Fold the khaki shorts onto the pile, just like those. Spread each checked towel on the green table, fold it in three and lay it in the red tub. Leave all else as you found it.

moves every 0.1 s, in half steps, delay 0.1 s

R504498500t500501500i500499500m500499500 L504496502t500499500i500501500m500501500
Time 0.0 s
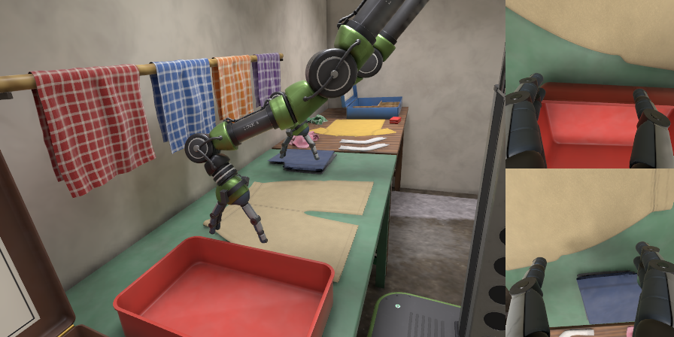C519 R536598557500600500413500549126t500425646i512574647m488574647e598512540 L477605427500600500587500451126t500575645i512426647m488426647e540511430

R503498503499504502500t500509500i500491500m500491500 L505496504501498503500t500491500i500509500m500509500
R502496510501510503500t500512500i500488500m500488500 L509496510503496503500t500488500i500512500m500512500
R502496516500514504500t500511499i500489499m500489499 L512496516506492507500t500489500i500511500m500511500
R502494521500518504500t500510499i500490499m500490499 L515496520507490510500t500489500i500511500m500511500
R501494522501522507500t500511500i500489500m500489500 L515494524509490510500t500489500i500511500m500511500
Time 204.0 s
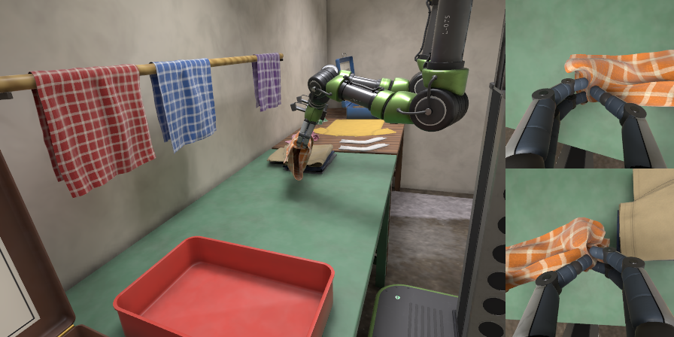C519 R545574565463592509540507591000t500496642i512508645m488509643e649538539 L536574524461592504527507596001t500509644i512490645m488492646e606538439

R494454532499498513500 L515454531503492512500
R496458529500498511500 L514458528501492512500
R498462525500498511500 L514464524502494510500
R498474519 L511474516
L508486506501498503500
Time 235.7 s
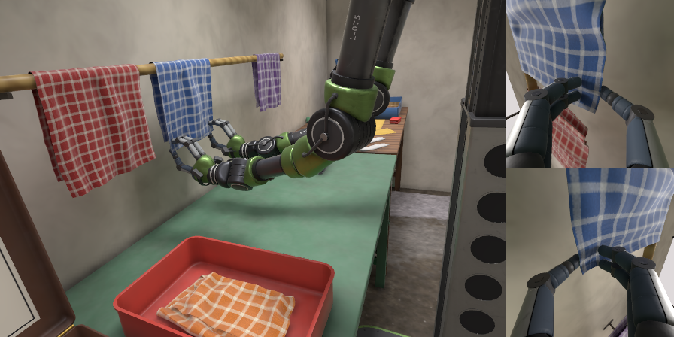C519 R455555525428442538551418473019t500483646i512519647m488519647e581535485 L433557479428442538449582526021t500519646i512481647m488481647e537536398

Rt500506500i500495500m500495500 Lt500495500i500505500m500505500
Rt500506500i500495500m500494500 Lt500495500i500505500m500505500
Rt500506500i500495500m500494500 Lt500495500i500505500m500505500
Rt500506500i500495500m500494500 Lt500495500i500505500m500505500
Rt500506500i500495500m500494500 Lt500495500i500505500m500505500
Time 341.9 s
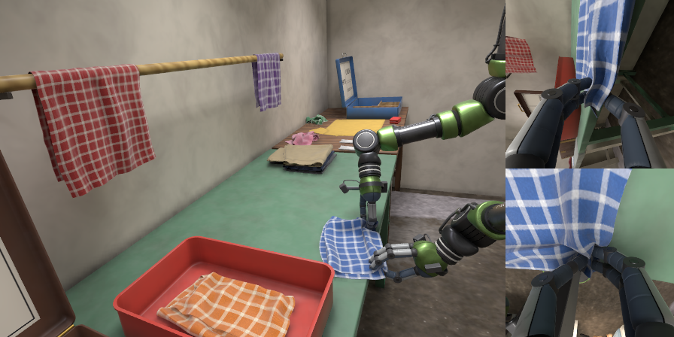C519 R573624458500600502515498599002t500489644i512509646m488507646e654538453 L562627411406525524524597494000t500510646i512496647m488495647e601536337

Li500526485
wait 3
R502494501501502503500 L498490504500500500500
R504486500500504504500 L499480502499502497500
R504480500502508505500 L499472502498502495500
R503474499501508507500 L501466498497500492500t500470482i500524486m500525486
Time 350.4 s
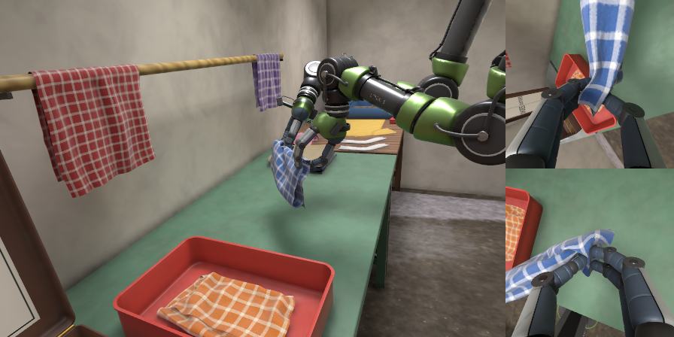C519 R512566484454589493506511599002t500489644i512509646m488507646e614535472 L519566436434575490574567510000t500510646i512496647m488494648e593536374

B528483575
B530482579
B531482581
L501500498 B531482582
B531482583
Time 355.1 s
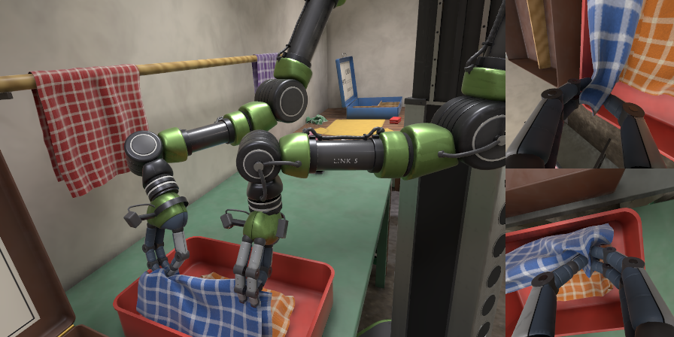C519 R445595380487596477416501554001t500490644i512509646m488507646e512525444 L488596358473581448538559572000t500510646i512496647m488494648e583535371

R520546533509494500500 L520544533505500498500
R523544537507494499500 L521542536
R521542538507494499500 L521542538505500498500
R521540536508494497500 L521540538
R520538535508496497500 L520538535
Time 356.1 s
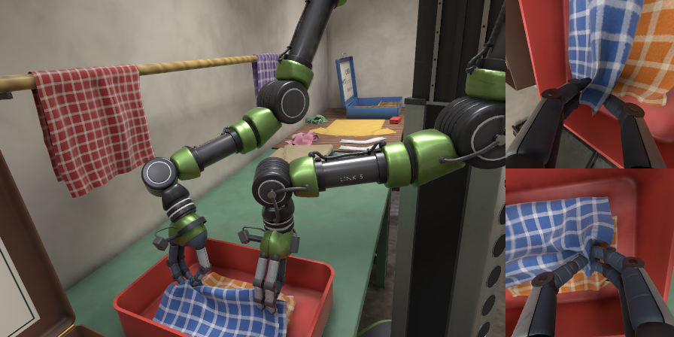C519 R452612393491599486412498548001t500490644i512509646m488507646e514527447 L495612371475584452539554575000t500510646i512496647m488494648e585536373

R516528527506498496500 L518526528
R517524525506498496500 L516524527
R515522524508498497500 L515520524
R514520522508500497500 L514518522
R513516519 L513516521
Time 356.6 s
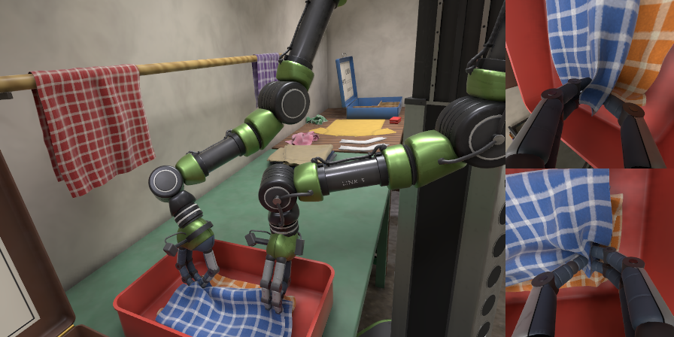C519 R455618399493599491412498547001t500490644i512509646m488507646e514527447 L498617376475585453539553575000t500510646i512496647m488494648e586536374

R510510513505500498500 L511510516
hold
R503502503
hold
hold
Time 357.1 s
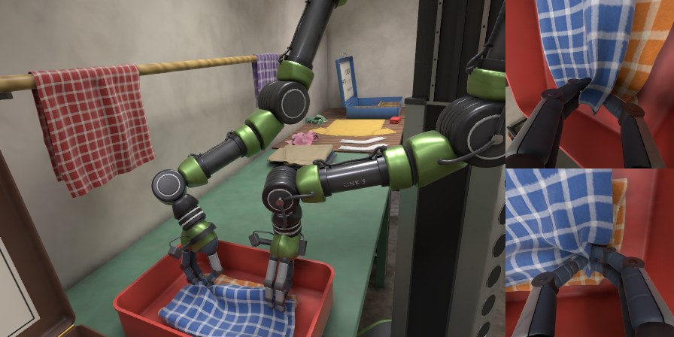C519 R456620401494600494412498547001t500490644i512509646m488507646e514527447 L499619379475585453539553575000t500510646i512496647m488494648e586536374

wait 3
L503498499
hold
hold
R503498503 L501498498503500497500
R506500507 L501500498509500495500
R507500510 L499500497514500493500
R509502510 L502500496517500492500
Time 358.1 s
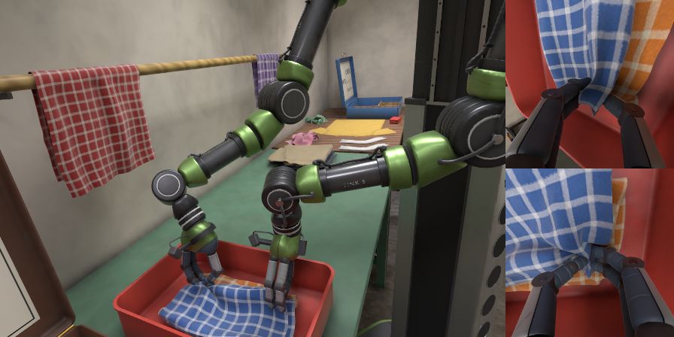C519 R456620401494600494412498547001t500490644i512509646m488507646e515527448 L499619379477586455540551576000t500510646i512496647m488494648e586536374

R509502510 L502500496517500492500
R510502511 L501500498514500493500
hold
L500500500505500498500
hold
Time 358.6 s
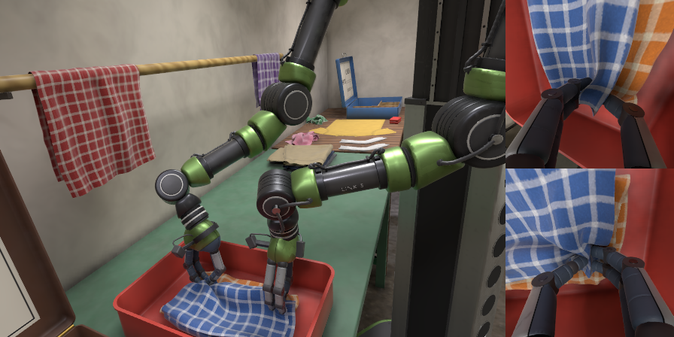C519 R458621403494600494412498547001t500490644i512509646m488507646e516528449 L499619378481591463542541581000t500510646i512496647m488494648e584535373

hold
hold
hold
R499498502t500525485i500479489m500480489 L501498498t500484493i500512494m500513494
R497498503t500511493i500492495m500493495 L502498496t500495496i500501497m500503496
R494498504t500491500i500511500m500512500 L501496494t500509499i500487499m500488499
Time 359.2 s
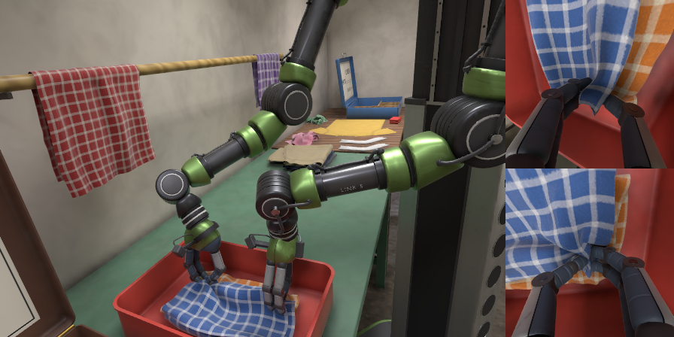C519 R457621403494600494412498547002t500489643i512509646m488507645e516528449 L499619378481591464542541581000t500510646i512495647m488493648e584535373

R494498504t500481502i500520501m500521501 L499496493t500516500i500480500m500482499
R494498504t500479503i500521502m500522502 L499496493t500518501i500481500m500481500
R496498505t500486502i500513501m500514501 L498496495t500510500i500489500m500489500
R496498505t500495500i500505500m500505500 L499496493t500503500m500496500
R496498505i500501500 L499496493500502500500
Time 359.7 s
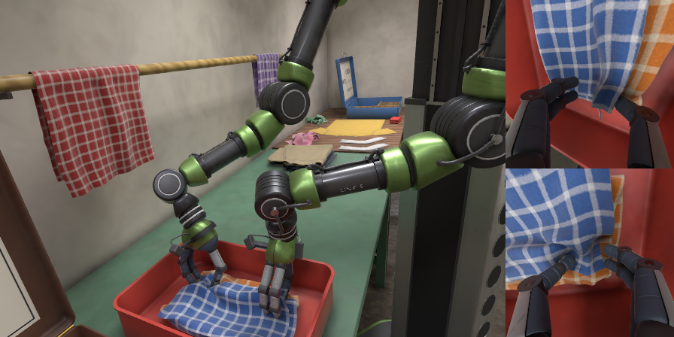C519 R456621404494600494412498547043t500469645i512529647m488529647e515527449 L498619377481591464542541581034t500526645i512475646m488475647e583535373

R494498504t500501500 L499496493
R494498504 L498496495
R494498504 L498496495
R494498504 L499496493
hold
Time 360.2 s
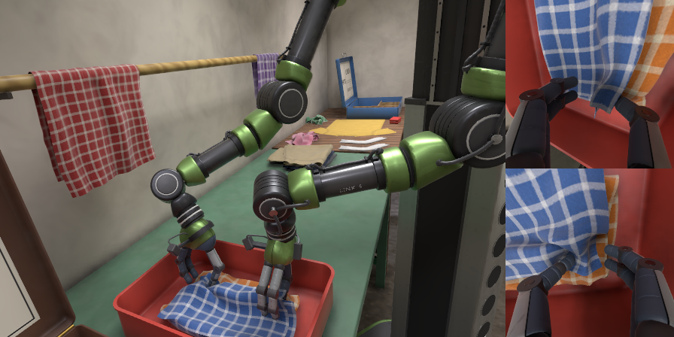C519 R454621405494600494412498547042t500470645i512530647m488529646e513527449 L497618376481591464543540581034t500526645i512475646m488475647e583535373

hold
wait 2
R502492501 L506492507
R502486501 L509484510
R504478502 L512474516
R504474500 L513468519498498499500
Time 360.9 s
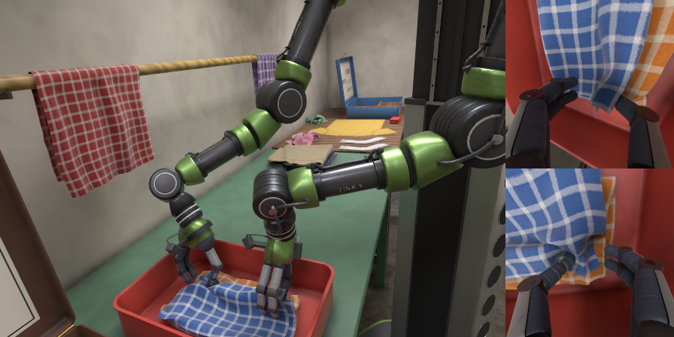C519 R454620405494600494412498547042t500470645i512530647m488529646e513527449 L498617376481591464543540581034t500526645i512475646m488475647e584535373

R503466499495504502500 L514460522
R502462501491506505500 L514456524
R501456503486510507500 L514452522
R503452503483512508500 L514450522
R503448503482514507500 L512448518499500502500
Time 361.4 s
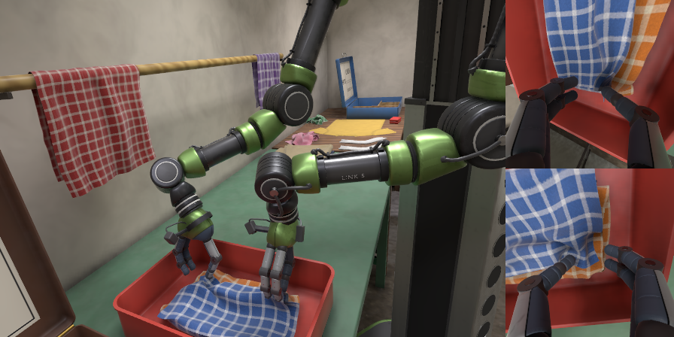C519 R454613405492599489413498550042t500470645i512530647m488529646e520531453 L500609380482591463542541581034t500526645i512475646m488475647e588536373

R505446504480514506500 L510448513497500501500
R505446504480512506500 L508450508495500502500
R505446504480510506500 L505452504492500503500
R507446505480510506500 L503456503491500505500
R508446508481510504500 L503458503491500505500
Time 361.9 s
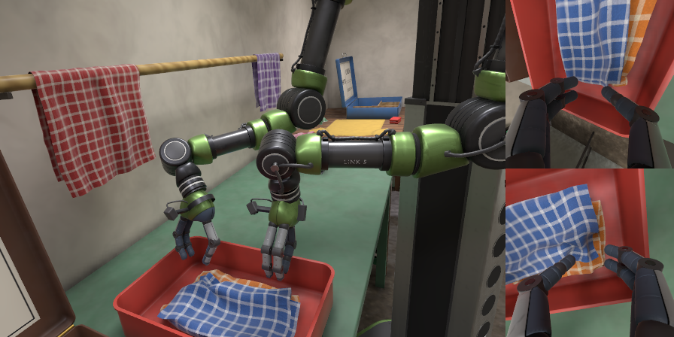C519 R454602406486596477418502557042t500470645i512530647m488529646e528534458 L501599382480590461542544580034t500526645i512475646m488475647e590536373

R508448508482508505500 L503462503493500506500
R508452508483508503500 L503466503494500504500
R509458509486506502500 L501470503494500504500
R508464506488506503500 L502476501495500502500
R507474505 L502484501
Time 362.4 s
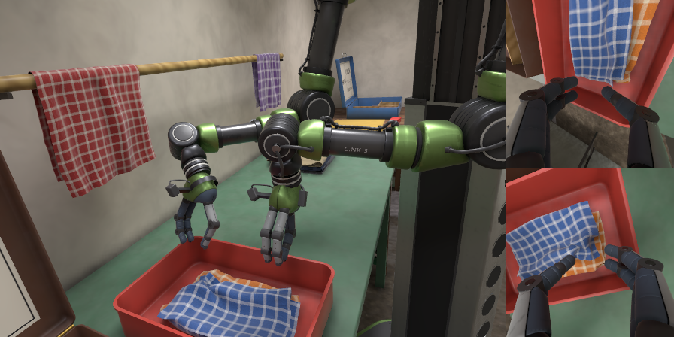C519 R455593407482593467421506561042t500470645i512530647m488529646e534536461 L501592383477587457540549577034t500526645i512475646m488475647e591537374

L503490499497500501500
hold
hold
hold
R503494497501498507500t500496500i500504500m500504500 L505494493497502503500t500504500i500496500m500496500
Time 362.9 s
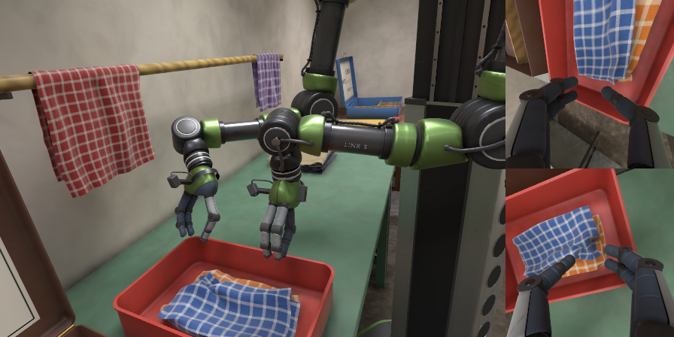C519 R455591407480591465422507562042t500470645i512530647m488529646e536536462 L501591383477587456540550577034t500526645i512475646m488475647e591537374

R507488494503498512500t500487500i500512500m500513500 L506490485492504508500t500513500i500487500m500487500
R510484493504496519500t500487500i500513500m500513500 L510486478489506510500t500517500i500483500m500483500
R512480492505496524500 L512482473488506512500
R512478492508494527500t500496500 L514478469487506514500
R513476490507494529500 L515478467485508515500
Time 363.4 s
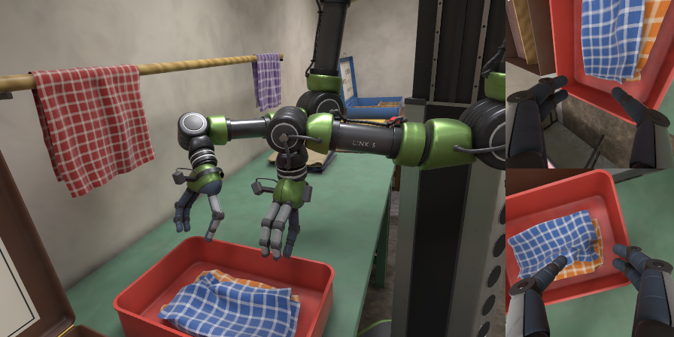C519 R456588406470589467420496560068t500457645i512542647m488542646e541537463 L502588379470582451539557572067t500543645i512458647m488458647e596537373

R512476488508494532500 L515478465484508517500
R514476489507494534500 L516476463481508518500
R515474487508492536500 L515474461480508520500
R517474486510492537500 L516474459480510520500
R517474486509492539500 L516474459480510520500
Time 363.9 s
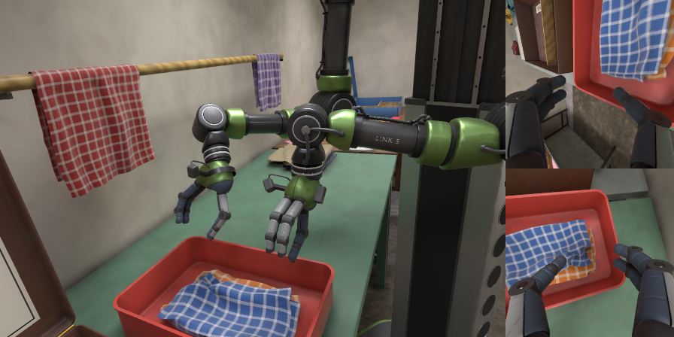C519 R458583404452582469421474555069t500456646i512543647m488542646e550538465 L505583371458571444536570562069t500544645i512457646m488458647e605538370

R518474484510492542500 L514474458478510521500
R521474483510492542500 L514474458477510523500
R521474483509492543500 L514474458477512523500
R522474481509492543500 L515474456477512523500
R522474481511492544500 L512474457477512523500
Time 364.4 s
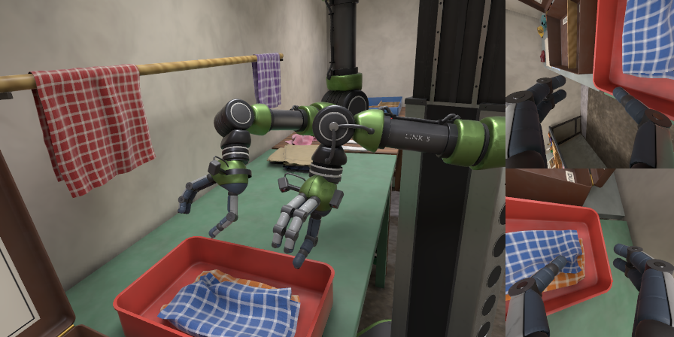C519 R461578401432568472429449549069t500456646i512543647m488542646e560538471 L507578363444556438529583548069t500544645i512457646m488458647e616538368

R522474479511490544500 L511476457476510524500
R524476480510490546500 L510478458476512524500
R522478479510490546500 L507480459476512524500
R525480478510490546500 L507480459476512524500
R525480478510490546500 L506480461476512524500
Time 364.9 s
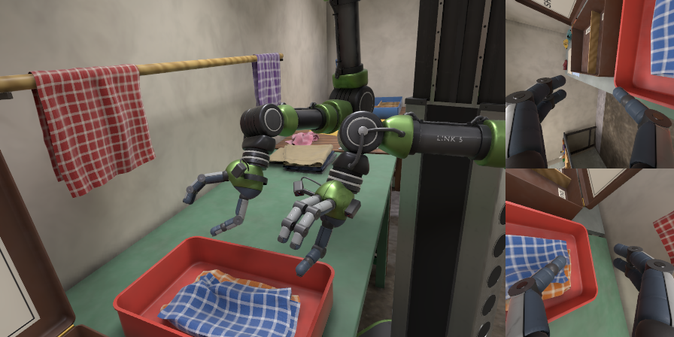C519 R465573397416546471446426540069t500456646i512543647m488542646e566537478 L508573354432535436518593532069t500544645i512457646m488458647e627536365

R526480476510490546500 L506480461476512524500
R526482476510492546500 L505480463476512524500
R527482475510492546500 L504482462476510524500
R529482474510492546500 L504484462476510524500
R529484474511490544500 L503484464477510523500
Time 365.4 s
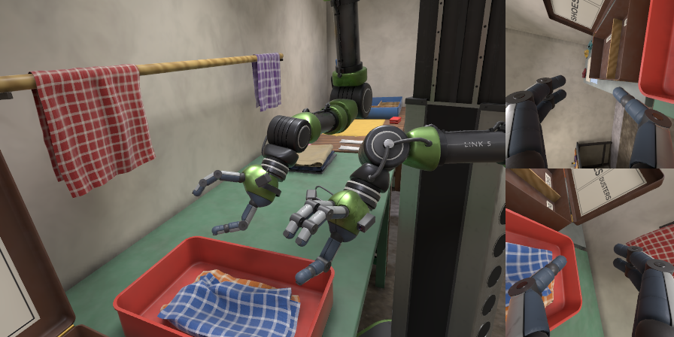C519 R469569392407521469469410532069t500456646i512543647m488542646e566536484 L508569346423513437504599516069t500544645i512457646m488458647e635534366

R527484473509490543500 L504486467477512523500
R527486473510490542500 L501486468477512523500
R527486473508492541500 L500488470478510521500
R527488473509492539500 L500488470478510521500
R527488473509492539500 L500488471480510520500
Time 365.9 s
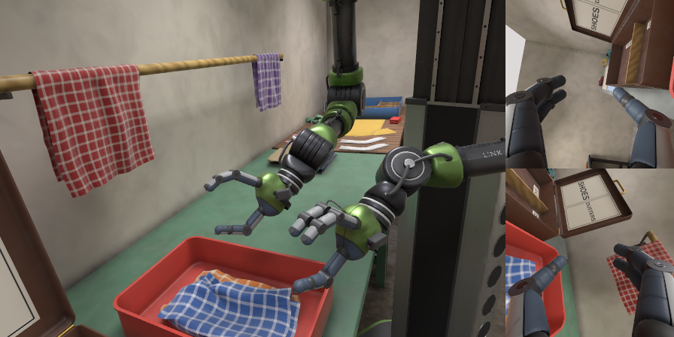C519 R475566386407496464495403524069t500456646i512543647m488542646e564536486 L508566340418492443490599501069t500544645i512457646m488458647e639532369

R525490474508492536500 L499490473481510518500
R525490474508492536500 L500490476483508519500
R524490476507492534500 L499490478484508517500
R523492477508494532500 L498492479484508517500
R522492479508494527500 L497492481485508515500
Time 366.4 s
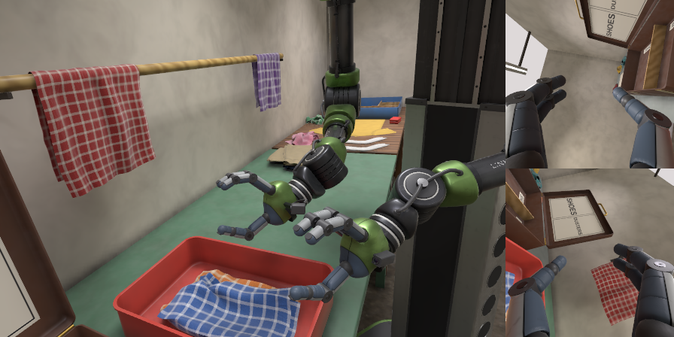C519 R479564381412476458517403519069t500456646i512543647m488542646e561536485 L508563335417475450477597490069t500544645i512457646m488458647e639532374

R519494482507494525500 L497494483485506513500
R516494483506496522500 L498496486489506510500
R511496490 L500498491492504508500
R507498494500498509500
hold
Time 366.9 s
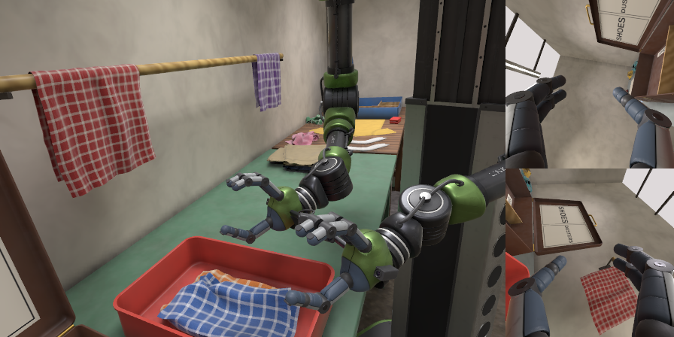C519 R482562378417466455529406516069t500456646i512543647m488542646e559537483 L507563332417466455470594484069t500544645i512457646m488458647e637533376

hold
hold
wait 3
B500500498
B501502491
B502503481
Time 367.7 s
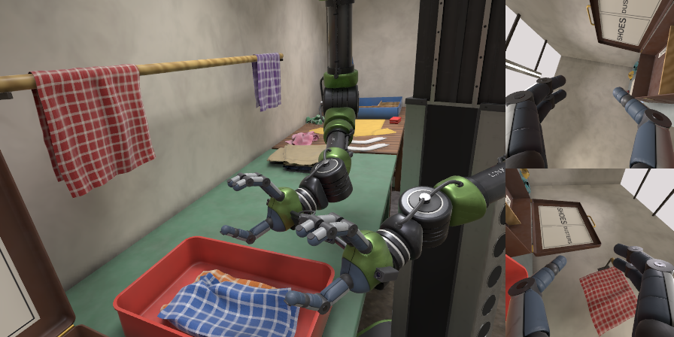C519 R482562378417466455530406517069t500456646i512543647m488542646e560537483 L507563332417466456470594484069t500544645i512457646m488458647e636533376

B504505470
B505506460
B506508451
B507509443
B508510436
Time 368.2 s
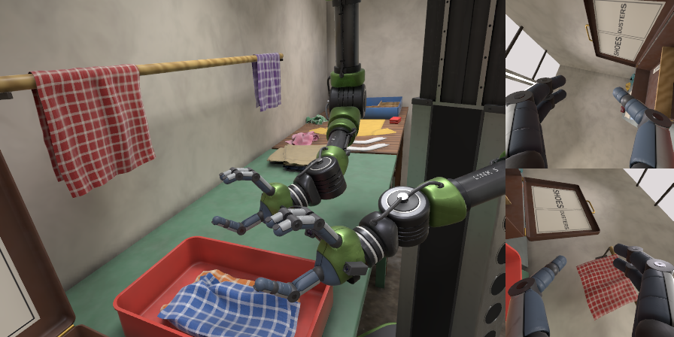C519 R476562391412466467532406513069t500456646i512543647m488542646e568537484 L494563342412466467468594488069t500544645i512457646m488458647e627533366

B508510430
B509511425
B510512421
B510512419
B510512418
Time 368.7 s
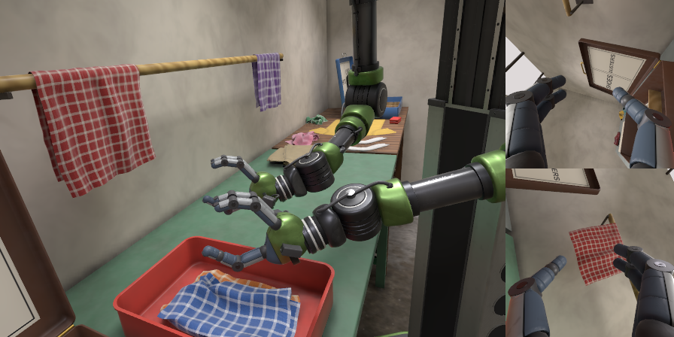C519 R468562418406466492534406504069t500456646i512543647m488542646e583537483 L473563366406466492466594497069t500544645i512457646m488458647e607533353

B510512418
B510512419
B509511422
B509511427
B508510433
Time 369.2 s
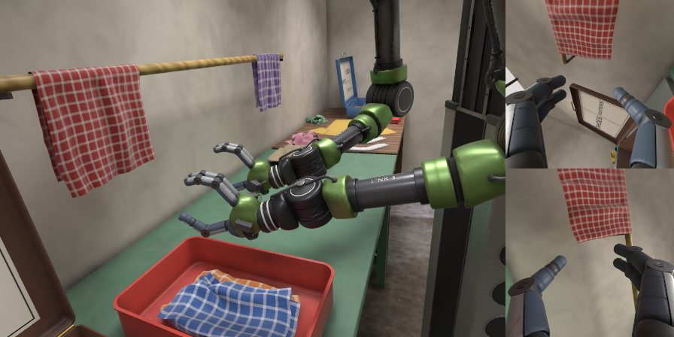C519 R469563448408466520534406493069t500456646i512543647m488542646e597537477 L458563397408466520467594507069t500544645i512457646m488458647e583533346

B508510439
B506508447
B505507455
B504505465
L504498502 B503504474
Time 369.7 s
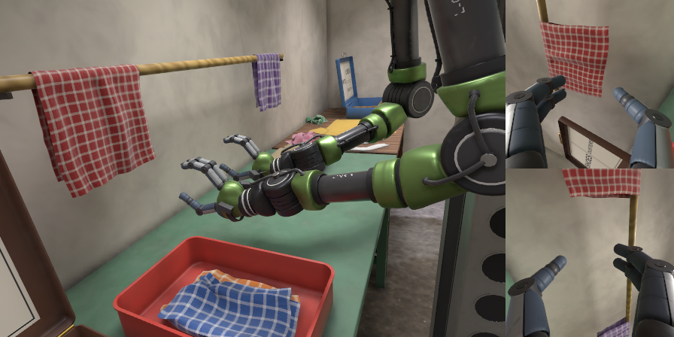C519 R474563468414466538532406487069t500456646i512543647m488542646e605537471 L453563420414466538469594514069t500544645i512457646m488458647e567533345

B502502485
hold
hold
hold
hold
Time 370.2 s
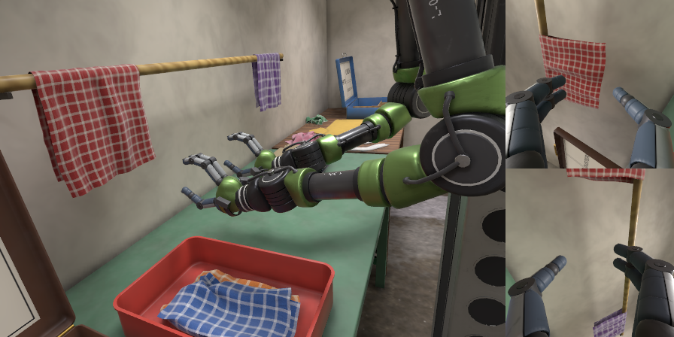C519 R475563472415466541531406486069t500456646i512543647m488542646e606537470 L453563425415466541469594515069t500544645i512457646m488458647e564533345

R500498496499500497500 L498500495498500495500
R496500494 L494500493494500489500
R494500489498502495500 L490500487492500483500
R491500485498502495500 L490500487489502480500
R488500482497504492500 L488500484488502477500
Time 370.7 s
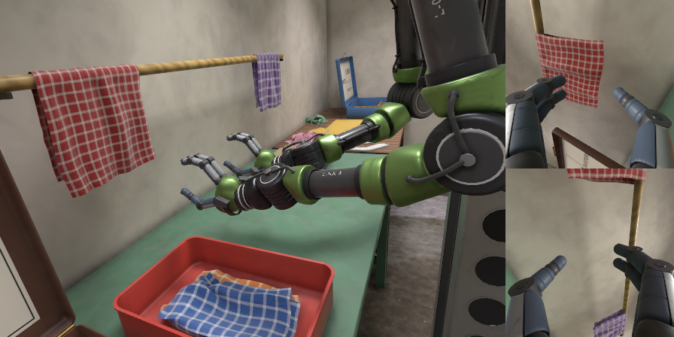C519 R475563471415468541529405486069t500456646i512543647m488542646e605537470 L452563424413472542475596512069t500544645i512457646m488458647e566532345

R485500480497502492500 L484500482489504475500
R481500474497502492500 L481500478487504475500
R478500471497502492500 L478500475489504475500
R474502464 L474500469489504480500
R468502458 L469502462493502486500
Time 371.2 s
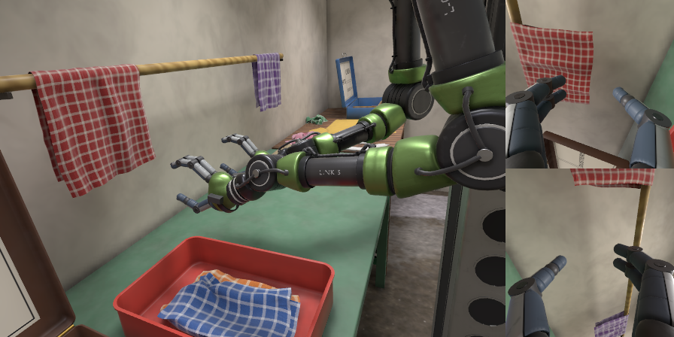C519 R471563466414473543524404488069t500456646i512543647m488542646e600537469 L448564419411490545491600504069t500544645i512457646m488458647e570532349

R463506451 L461502454496502489500
R457504444 L455502447497500492500
R453506442 L453502444496500494500
R453506442499500502500 L451504443
R451506443501500503500 L448506444502500505500
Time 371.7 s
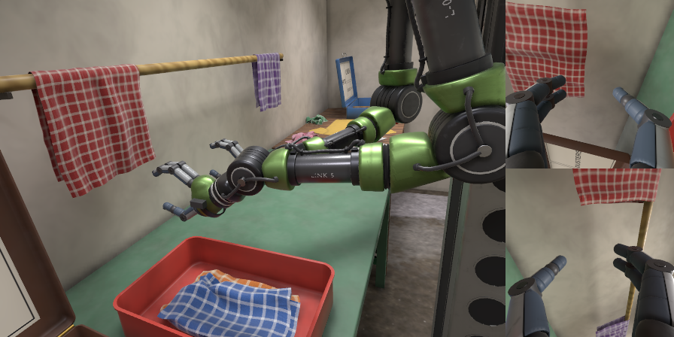C519 R463564456414474544523404488069t500456646i512543647m488542646e588538465 L440565410411498546498600501069t500544645i512457646m488458647e569533357

R446506443502500505500 L444506444507500514500
R443504446503500508500 L441506445509500519500
R441504450505500509500 L439504449510500522500
R444502458505500509500 L441504456512500523500
R447500468507500510500 L444502469512500523500
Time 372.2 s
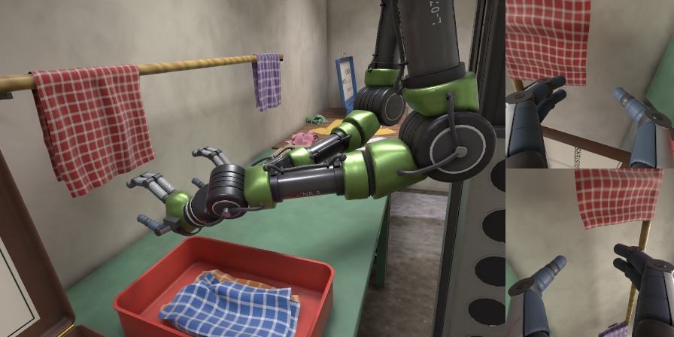C519 R452565445416469544528405486069t500456646i512543647m488542646e574536457 L428566400412487546489599506069t500544645i512457646m488458647e561536364

R448496479506500511500 L446496478515498526500
R448490488507498514500 L448490488516498529500
R450486500507498514500 L451486498515498531500
R453482508507498514500 L451484507515498531500
R456480515507500514500 L452484514513498525500
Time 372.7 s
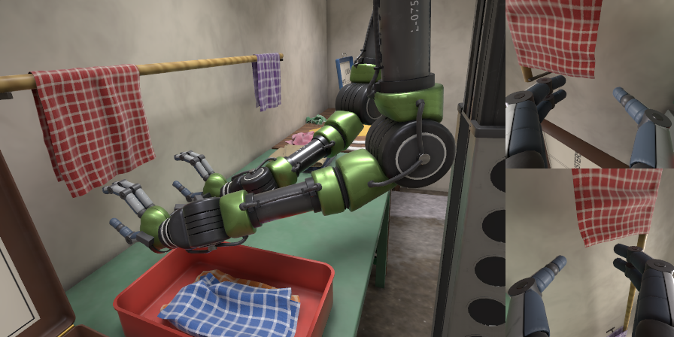C519 R441564442419460542536409481069t500456646i512543647m488542646e561532451 L417564396416467543471594516069t500544645i512457646m488458647e549538366

R458480521506500511500 L457486518509500519500
R462480522504500511500 L460486522506500516500
R466482522503500508500 L462486522505500513500
R469482521503500508500 L463486523506500511500
R474484519 L469488521505500509500
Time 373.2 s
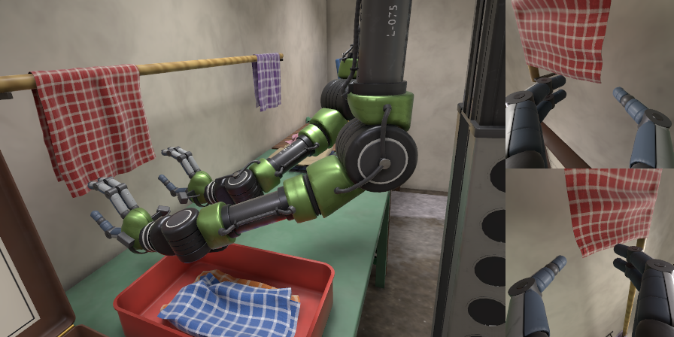C519 R433560446422452540543412478069t500456646i512543647m488542646e553529449 L408562400421454541459589521069t500544645i512457646m488458647e538538366

R482488516503500503500 L478492514504500506500
hold
hold
hold
hold
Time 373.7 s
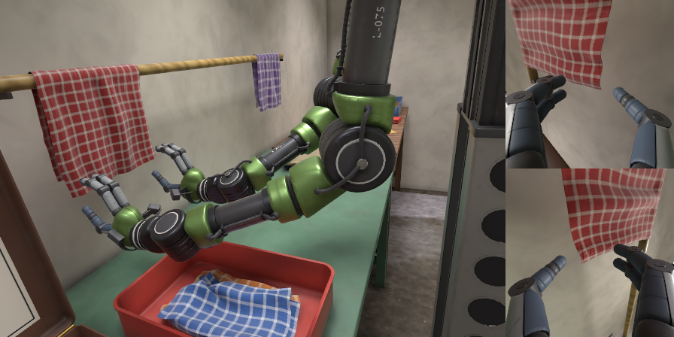C519 R429559448423450539544413477069t500456646i512543647m488542646e550528449 L404561402423450539456587523069t500544645i512457646m488458647e534538367

hold
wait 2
R504498502 L503498503
R505498504 L504496506
hold
hold
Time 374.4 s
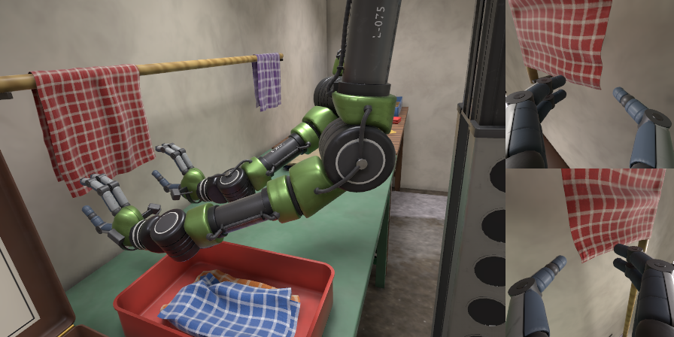C519 R430559448423450539544413477069t500456646i512543647m488542646e550528450 L404560402423450539456587523069t500544645i512457646m488458647e534538367

L504498502
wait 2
R498494504 L501496503
R493492506 L496494505
R487490510499500502500 L491492509
R483492510 L489490510
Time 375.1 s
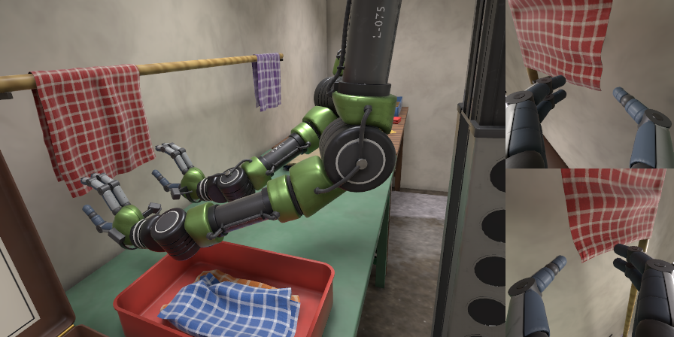C519 R429558449423450539544413477069t500456646i512543647m488542646e549528450 L404560403423450539456587523069t500544645i512457646m488458647e533538367

R479490513 L486490511
R477490512 L484488512
R476488514 L484488512
R478490514 L484488512
R478488514 L484488512
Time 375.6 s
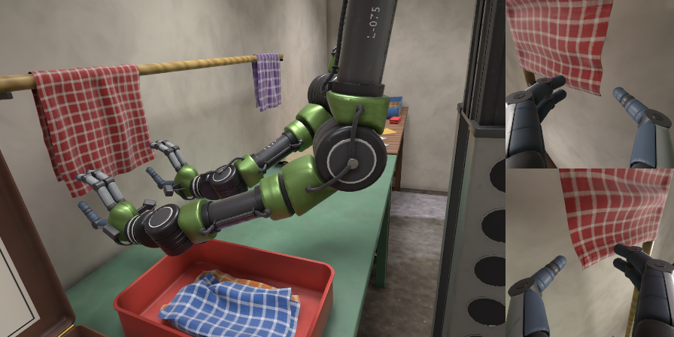C519 R424557451423450539545414477069t500456646i512543647m488542646e545525450 L400558405423450539456587523069t500544645i512457646m488458647e530537368

R479488513 L486488511
R482490512 L489490510
R485490509 L490492509
R490492507
L498494504
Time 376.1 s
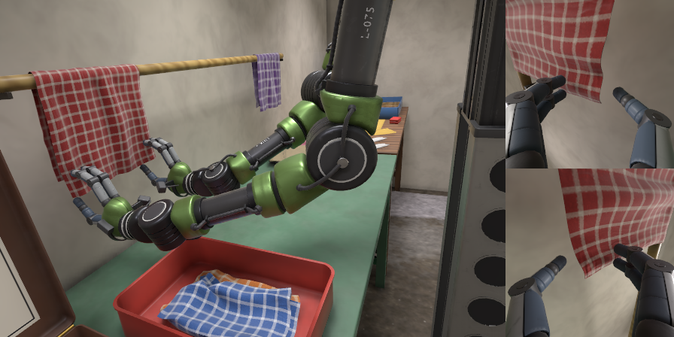C519 R420555453423450539545414477069t500456646i512543647m488542646e541523450 L397557407423450539456587523069t500544645i512457646m488458647e527537368

hold
R504498502
R504498502
hold
Rt500504500i500496500m500496500 Lt500496500i500504500m500504500
Rt500505500i500495500m500495500 Lt500495500i500505500m500505500
